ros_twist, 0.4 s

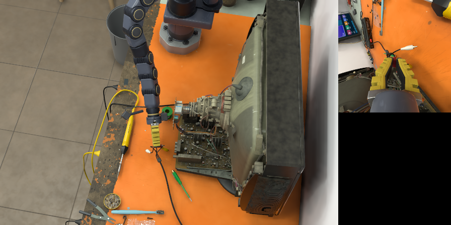R 514 2 81, 76 25 -60, -57 -20 -80, 2. Camera 1390 167 1752, -51 -7 -86, -18 98 2

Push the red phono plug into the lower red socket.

twist: {linear: {x: -0.017, y: 0.036, z: -0.060}, angular: {x: 0.28, y: 0.10, z: -0.36}}
gripper: {position: 0.000}
